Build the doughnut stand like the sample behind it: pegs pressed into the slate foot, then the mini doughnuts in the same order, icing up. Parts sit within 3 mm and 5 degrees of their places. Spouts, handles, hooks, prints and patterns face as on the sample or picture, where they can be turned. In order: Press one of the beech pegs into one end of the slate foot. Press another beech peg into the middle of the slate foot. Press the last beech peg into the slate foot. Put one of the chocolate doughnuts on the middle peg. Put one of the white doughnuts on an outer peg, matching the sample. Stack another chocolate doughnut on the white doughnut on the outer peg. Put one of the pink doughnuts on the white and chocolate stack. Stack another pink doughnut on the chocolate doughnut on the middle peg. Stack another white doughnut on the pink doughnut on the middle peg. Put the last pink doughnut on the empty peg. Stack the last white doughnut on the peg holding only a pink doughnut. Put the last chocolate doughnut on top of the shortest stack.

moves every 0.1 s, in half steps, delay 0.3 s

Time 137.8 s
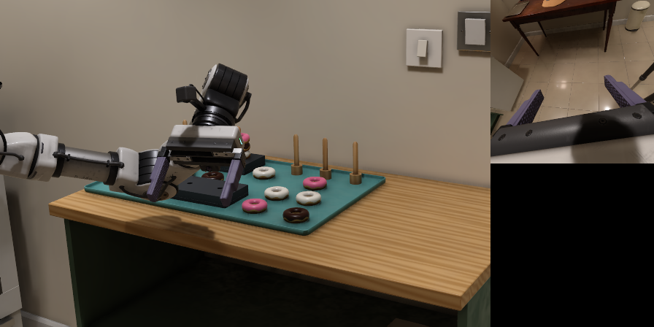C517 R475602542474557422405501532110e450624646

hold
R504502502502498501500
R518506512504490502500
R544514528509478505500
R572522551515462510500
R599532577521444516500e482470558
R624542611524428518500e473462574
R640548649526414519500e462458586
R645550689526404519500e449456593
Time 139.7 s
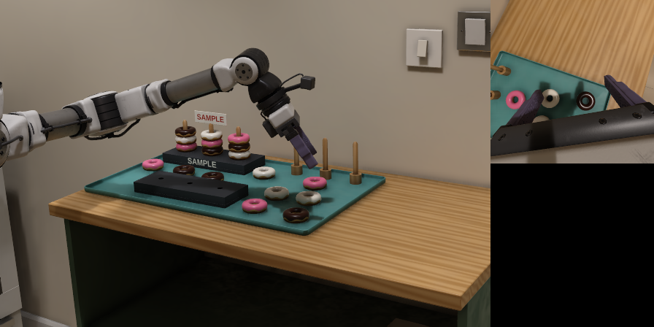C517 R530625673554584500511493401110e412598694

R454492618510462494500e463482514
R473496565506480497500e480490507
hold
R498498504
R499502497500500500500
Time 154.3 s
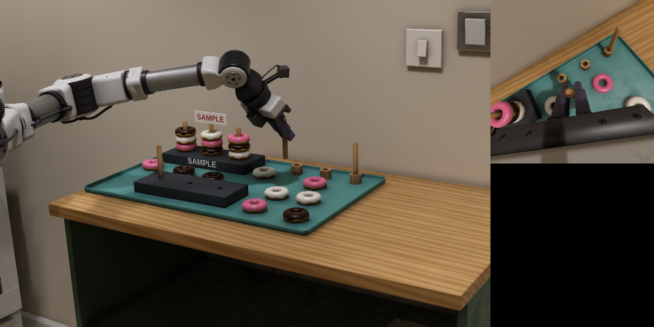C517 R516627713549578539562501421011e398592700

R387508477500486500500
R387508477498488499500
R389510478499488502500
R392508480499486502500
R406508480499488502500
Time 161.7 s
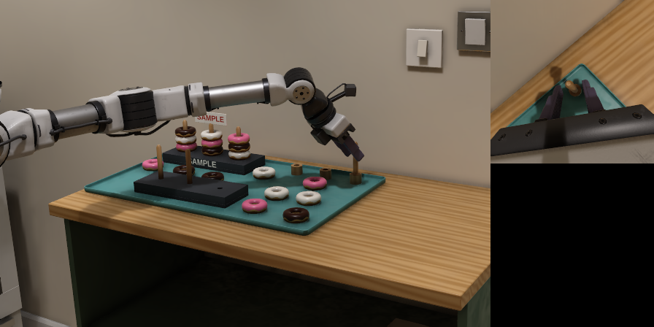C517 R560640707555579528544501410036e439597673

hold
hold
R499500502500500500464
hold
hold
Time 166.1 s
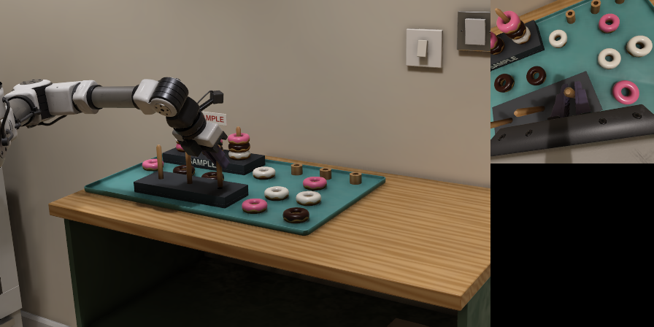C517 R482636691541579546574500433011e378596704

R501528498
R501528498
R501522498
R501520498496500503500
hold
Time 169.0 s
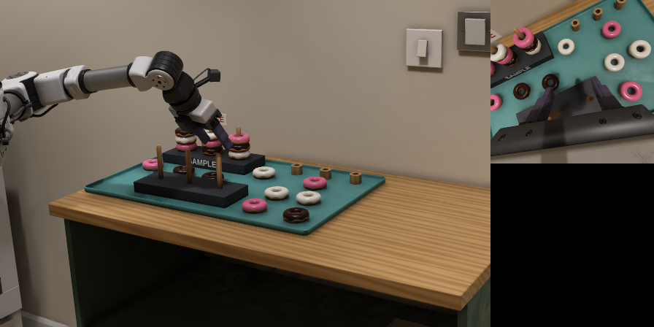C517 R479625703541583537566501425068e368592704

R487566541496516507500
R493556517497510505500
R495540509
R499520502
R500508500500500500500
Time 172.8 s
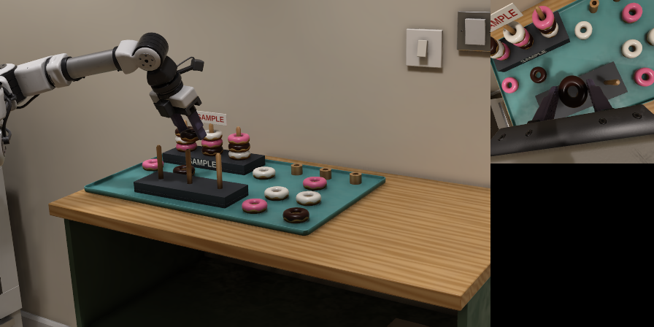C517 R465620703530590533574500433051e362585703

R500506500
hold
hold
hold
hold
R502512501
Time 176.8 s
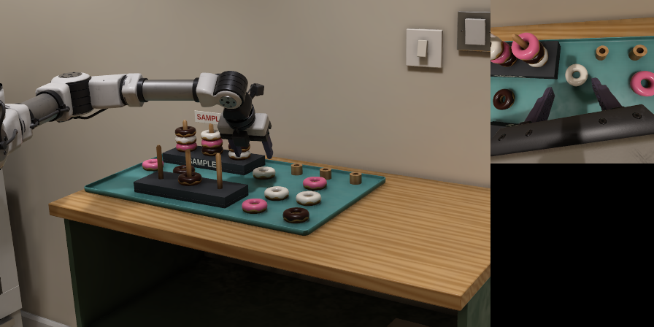C517 R503639718517579559595501470068e405593698

hold
hold
hold
R501508507
R503518515500500500497
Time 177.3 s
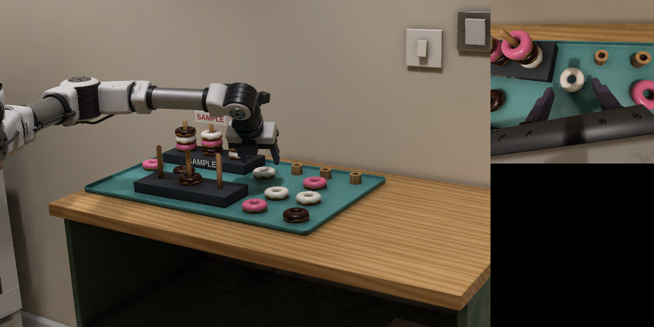C517 R504642719517577561596501473068e406594697

R504530525
R505534528
R506532526498500499500
R505526521
R505520516500500500497
R502516513
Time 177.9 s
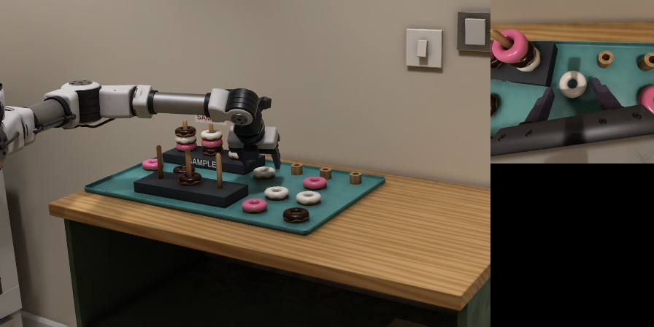C517 R505649724517577561596501473065e406597697

R503510506500500500497
R501504503
R500500500500500500497
hold
R500500500500500500497
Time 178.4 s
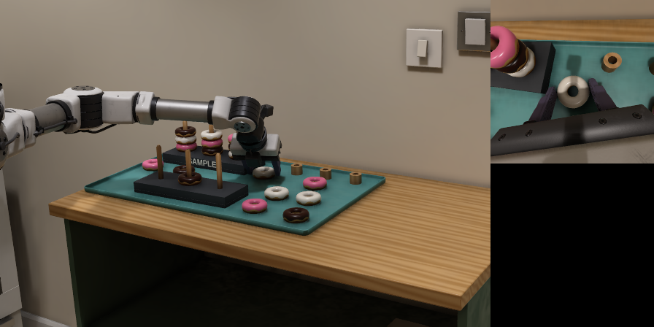C517 R506652727517577561596500473059e407599697

hold
hold
R499500502500500500497
hold
hold
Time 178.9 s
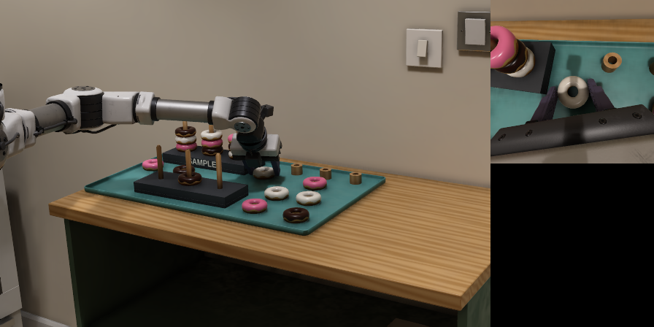C517 R506652727517577561596500473054e407599697

R500486500500500500497
R496470498
R482456495500502500500
R462454491500506500500
R436454488500510500497
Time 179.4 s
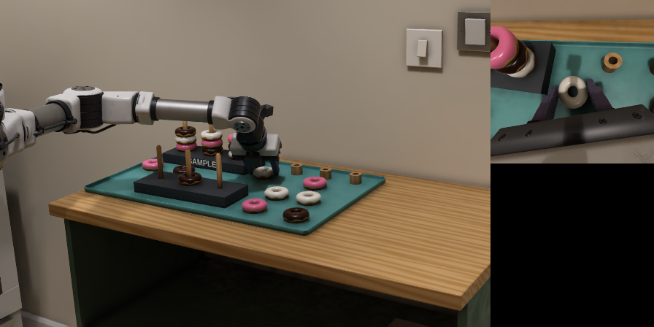C517 R506650727517577561596501473051e406598697

R417458482500512500496
R404460479500512500508
R401460478499514502500
R401460478499514502508
R401458478499514502500
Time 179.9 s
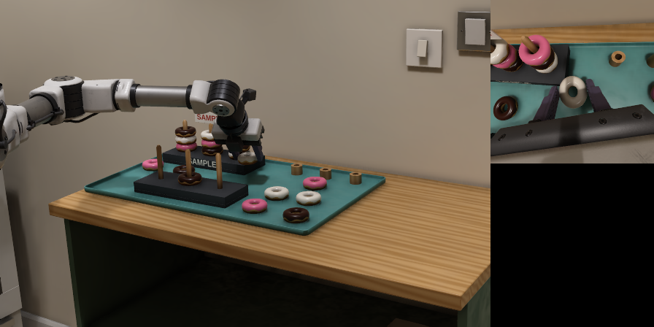C517 R490638723522577560594500465048e388592703

R401458478500514500500
R401460478500514500500
R402460479500512500500
R406462480499512502500
R421468482499512502500
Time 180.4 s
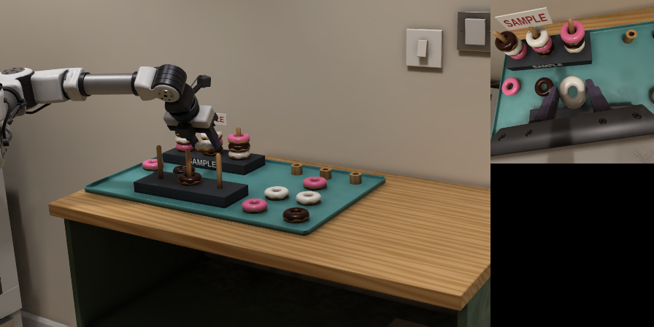C517 R467629718529577557589500455048e360587703

R437478486499510502500
R460494490500508500500
R478506495500508500500
R490508497
hold
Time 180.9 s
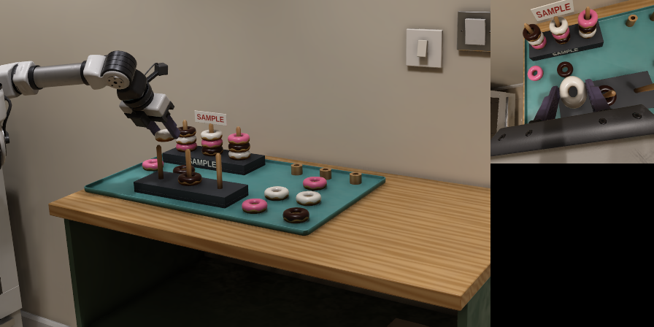C517 R447621713534577553584500446047e339586698

R500500500
hold
hold
R501512503
R500524504497500501500
R501538503
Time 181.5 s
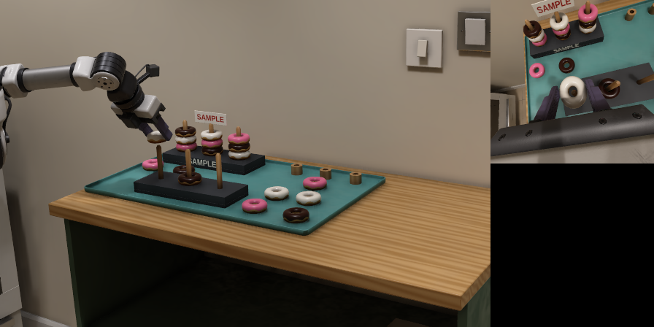C517 R446622713535577553583500444047e337587697

R499546502
R499560497
R500568500
R501566498
R500556500
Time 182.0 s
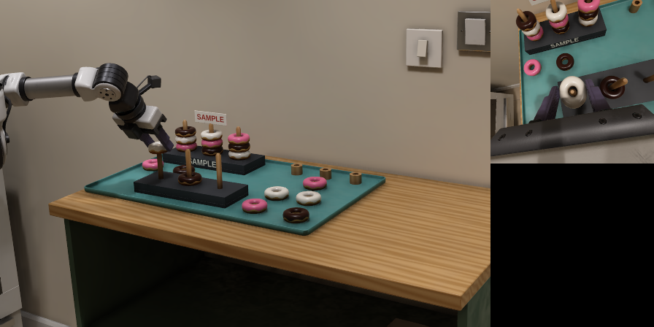C517 R446634713535578552583500444047e337592697

R498540499
R498528499
R501516498
R500508500500500500521
hold
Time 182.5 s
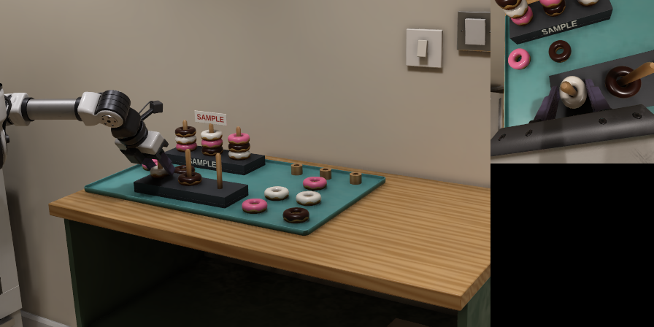C517 R446645713535578552583500444047e336599697

hold
hold
hold
hold
hold
hold
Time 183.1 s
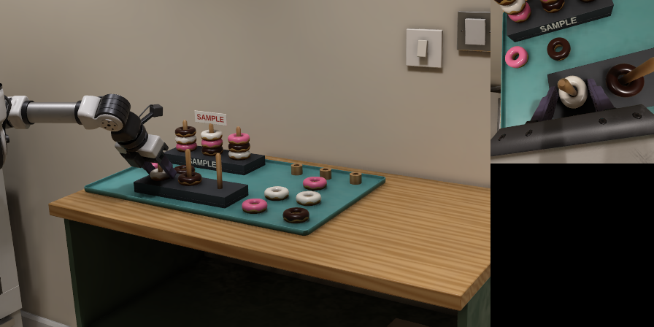C517 R446646713535578552583500444068e336600697

R502484501500502500500
R503466504500504500500
R504448514500510500500
R505442523500518500500
R509448537500528500500
R511462547500536500500
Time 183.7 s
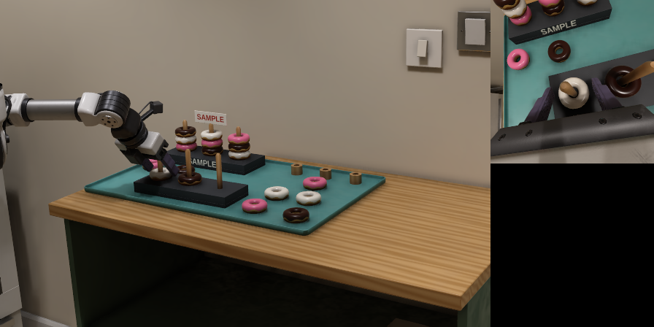C517 R446641713536578551582500442068e336597697

R512478552500540500500
R511488551500540500500
R512500550500540500500e492504498
R511512547500540500500
R508530539500536500500
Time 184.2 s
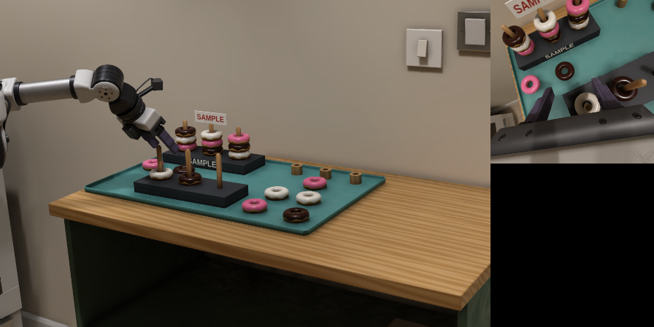C517 R449631725550578538560500420068e331594694

R506546526500530500500
R503546515502520501500
R502540505502510501500
R502524501500504500500
hold
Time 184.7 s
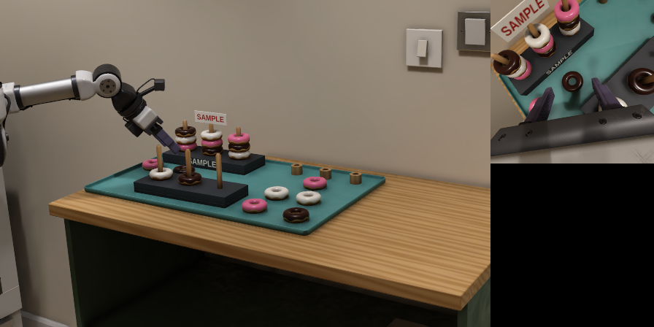C517 R451639734558578522536500407068e331600694

hold
hold
R505508503
R511518504499500502497
R519530508
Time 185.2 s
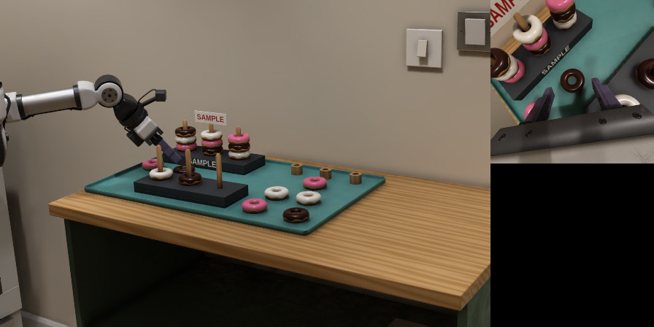C517 R451642734558578521534500406068e331602694

R524536511
R524534511
R521528507500500500497
R515520506
R511516504500500500497
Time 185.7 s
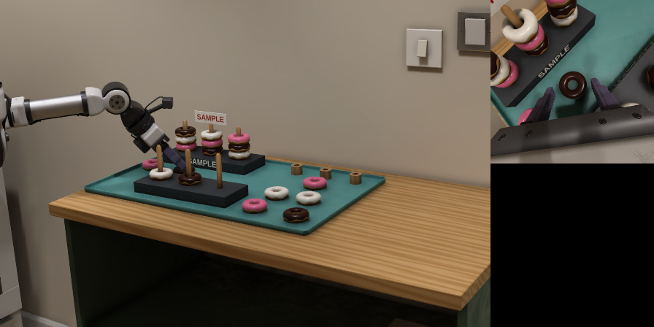C517 R456649736558579521534500406062e336605696

hold
R502504501500500500497
hold
R500500500500500500497
hold
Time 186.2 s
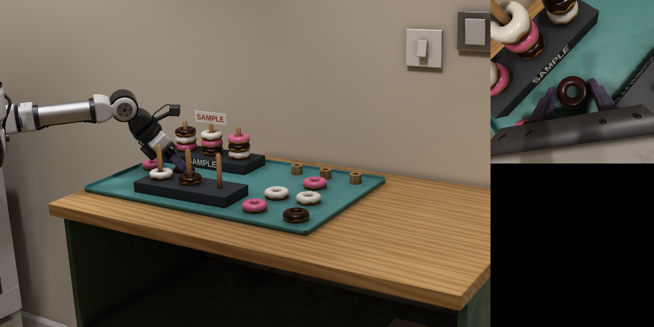C517 R458652737558579521534500406056e338606697

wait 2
R500484500500498500497
R498464499500498500496
R496438491500494500508
R490422481500488500508
R483416464502476501500
R476420453502466501500
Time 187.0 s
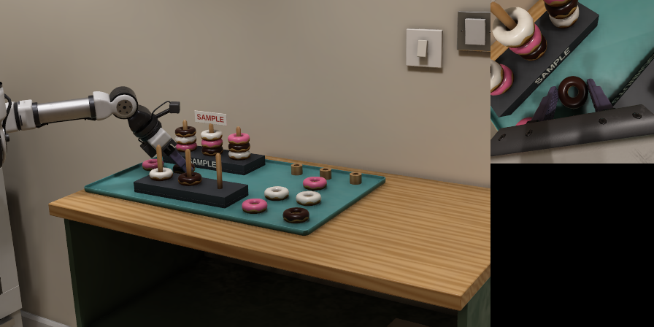C517 R458648737557579521535500406052e338603697

R473432444500462500500
R471444441500460500500
R471450441500460500500
R471452441500460500508
R474466452500462500500
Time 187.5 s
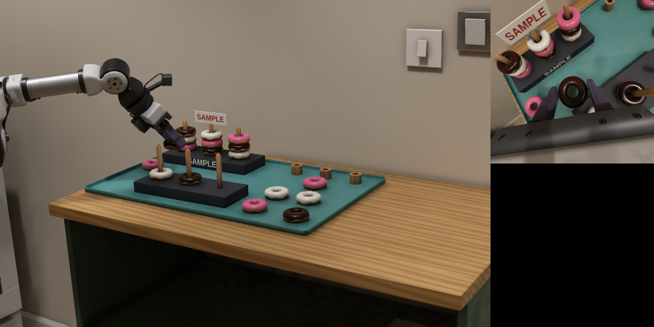C517 R452628726550579535557500418051e334589696

R480484462500468500500
R488506475500476500500
R493518487500484500500
R497516496499492502508
hold
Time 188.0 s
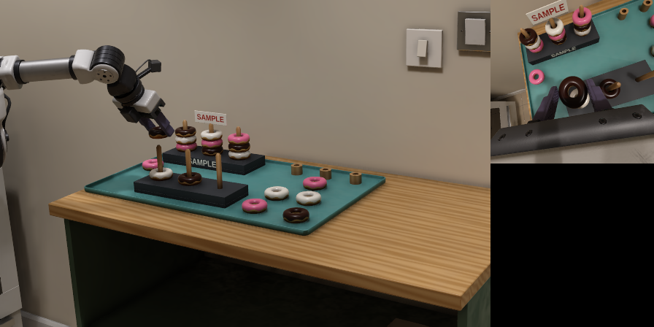C517 R446620714537579549580501440050e336580696

hold
hold
R500512500499500497500
R500526500
R500544500
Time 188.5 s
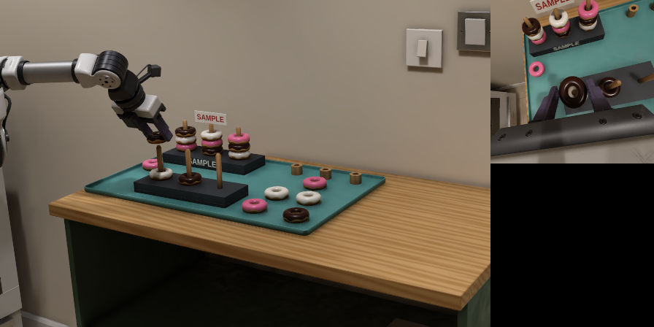C517 R446623713534579551583501444049e337580696

R500554500
R500558500
R500556500
R500544500
R500532500
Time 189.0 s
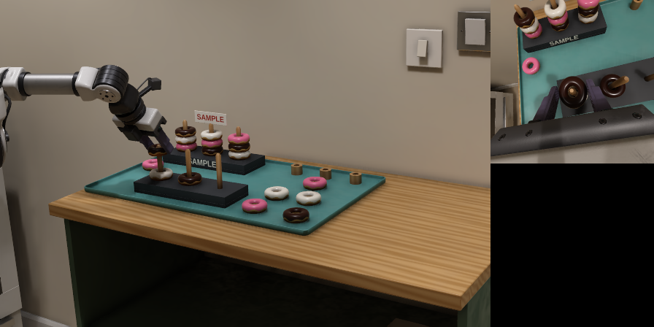C517 R446633713535579551583500444049e336587697

R500518500
R500508500500500500519
hold
hold
hold
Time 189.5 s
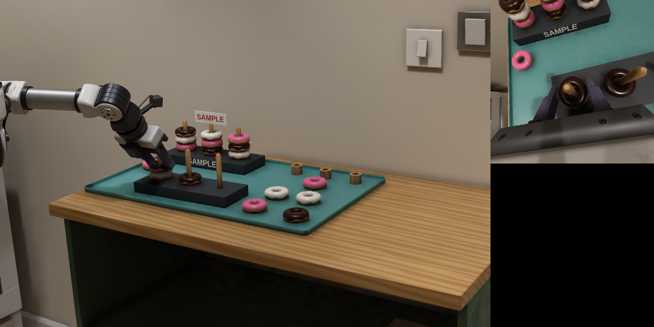C517 R446640713535579551583500444049e336591697

hold
hold
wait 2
R500486500
R501470503500498500500
R499458511500490500500
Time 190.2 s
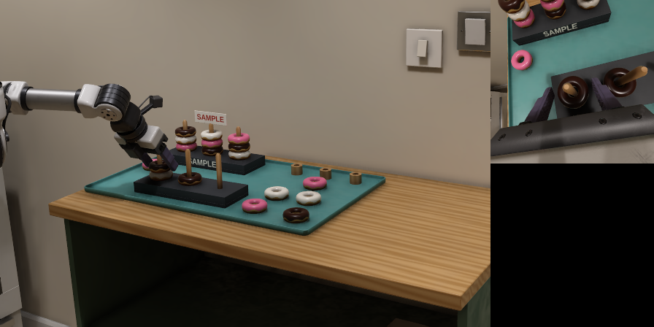C517 R446640713535579551583500444068e336591697

R498458520500482500500
R496464528500474500500
R495474534500468500500
R492484539500464500500
R492492539500464500500
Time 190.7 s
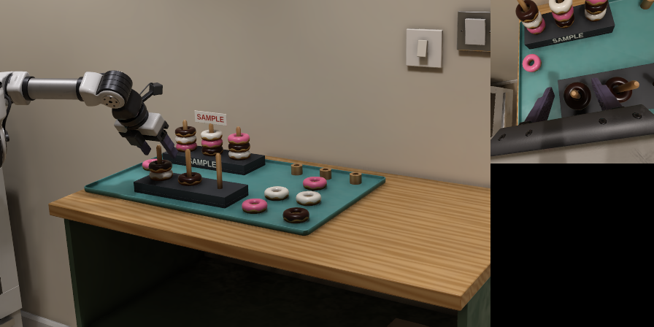C517 R445632716529579554588500453068e339586698

R492498539502462501500
R494502540502462501500
R493506542502462501500
R491508541500462500500
R491512541500462500500
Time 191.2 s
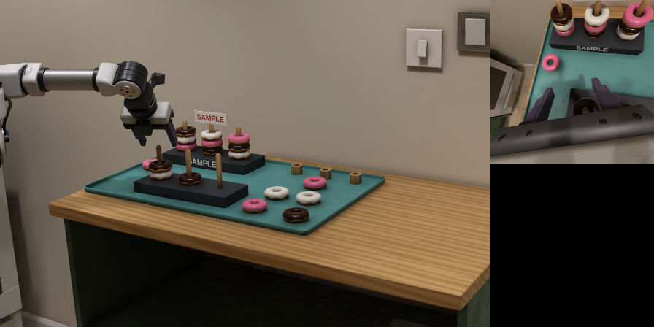C517 R443630726510579561599500483068e348583700

R490516543500462500500
R489520544502462501500
R486524547502462501500
R484532546502466501500
R485538544500472500500
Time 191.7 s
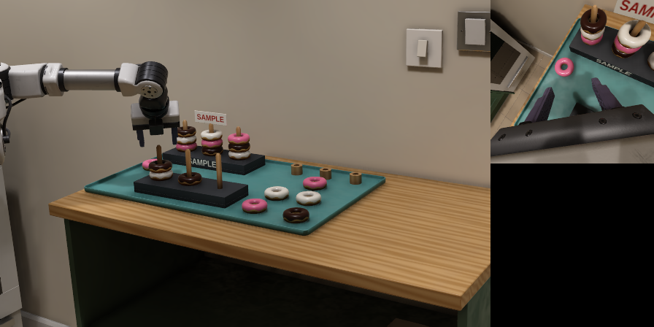C517 R441634738487579560598501520068e357585703

R486536534500480500500
R489526524500490500500
R493514512500496500500
R497506505
hold
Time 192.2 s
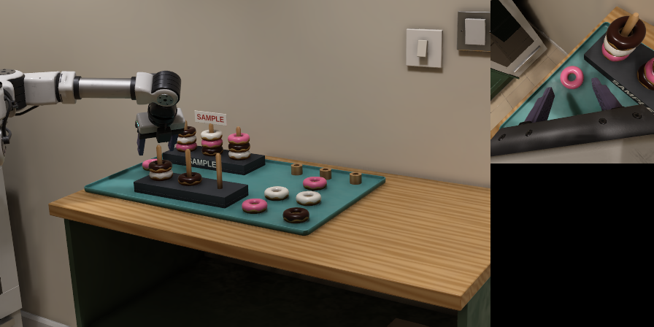C517 R437641746476579557593501537068e362589704

hold
hold
R497508505
R495518513500500500497
R490528522
R490534526502500501500
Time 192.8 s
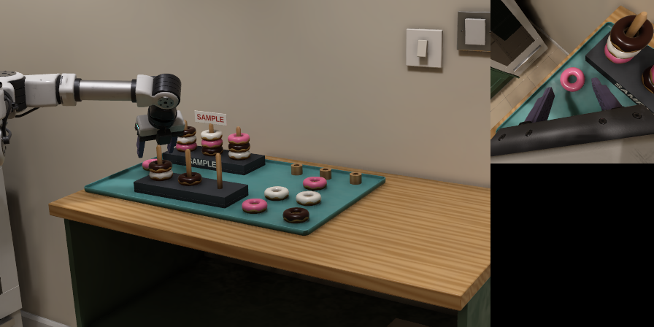C517 R437642747476579557593501538068e362590704

R489532524
R492526519500500500497
R494520515
R495516513500500500497
R499510506
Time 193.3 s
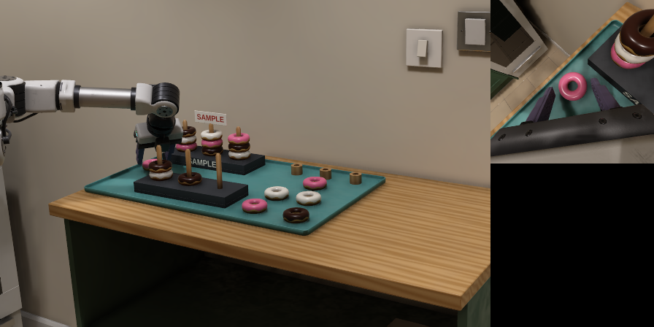C517 R435649752475578557592501538063e361593704

R499504502501500498497
R500500500
R500498500500500500497
hold
R500500500500500500497
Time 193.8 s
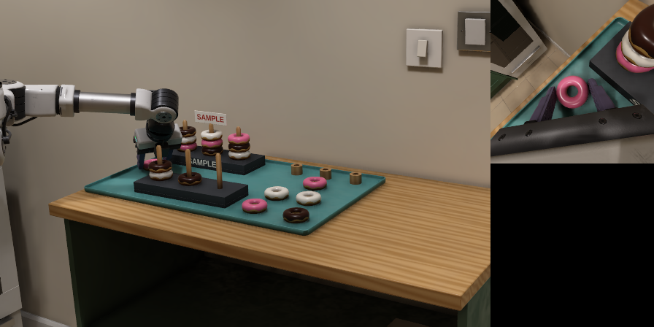C517 R434652754476578557592501538057e361594704

R500500500
hold
R500500500500500500497
R500492500500500500496
R501478498500502500508
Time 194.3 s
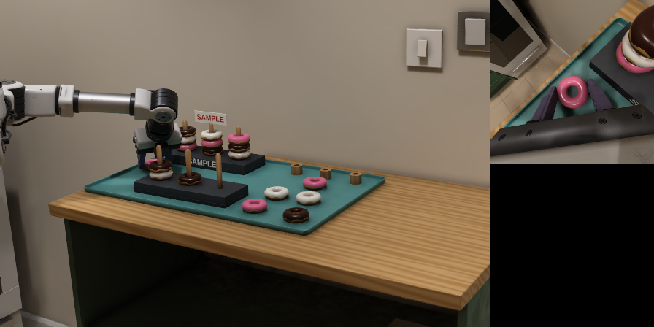C517 R434652754476578557592501538053e361594704

R502464492500506500508
R505456482500512500500
R508454468500520500500
R512456457500528500500
R514460449499534502500
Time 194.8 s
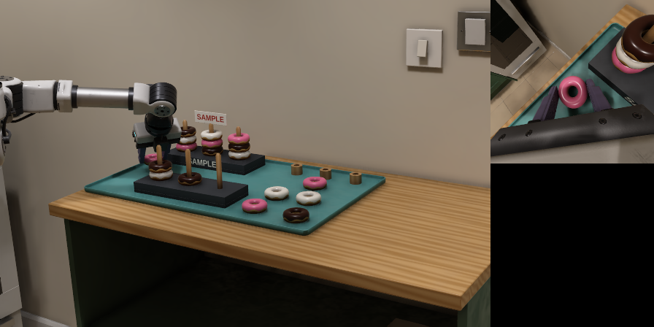C517 R435646753478578558594501534050e359591703

R515460444499536502500
R516458442500538500500
R516460442500538500508
R516460442500538500500
R516460441497538501500
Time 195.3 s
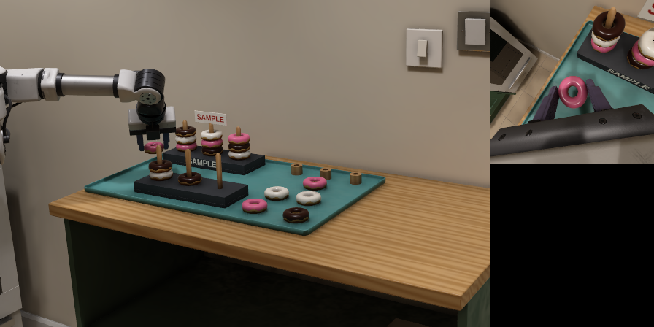C517 R438635740495578562600501506050e351585701

R515460440497538501500
R517458439500538500500
R516460441500538500508
R516466442500538500500
R513476450498536499500
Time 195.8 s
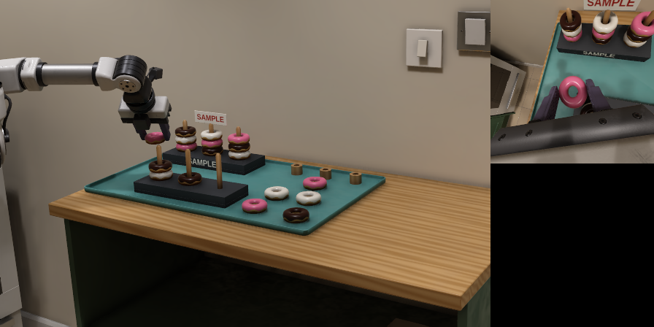C517 R442625725516579560596501473049e344580699

R510492460498532499500
R507508474498524499500
R505516487500516500500
R502516496500510500500
hold
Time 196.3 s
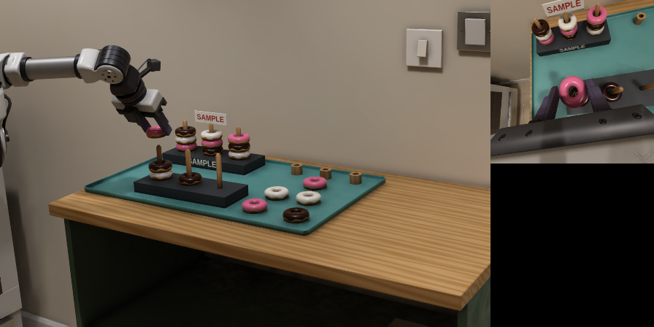C517 R445620713532579552585500447048e338580696

hold
hold
R500514500
R500528500
R501546498
R501552498
